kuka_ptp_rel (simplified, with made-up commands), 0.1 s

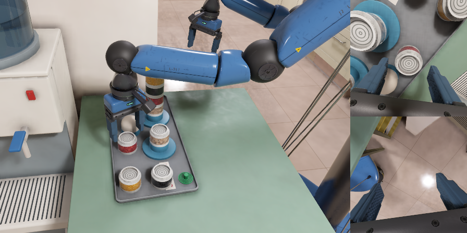R joints -13 16 94 2 -105 117, 534 -105 108, 7 5 -100, 97 -24 6, 94. L joints 20 33 62 0 -95 -53, 593 401 73, 0 0 -100, 54 84 0, 71. Torso joints 730. Base. Camera 285 931 625, 24 -74 -63, -93 -35 6

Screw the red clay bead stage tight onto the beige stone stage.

L: PTP_REL {A1 -0.03, A2 0.20, A3 -1.07, A4 0.00, A5 0.87, A6 0.03}
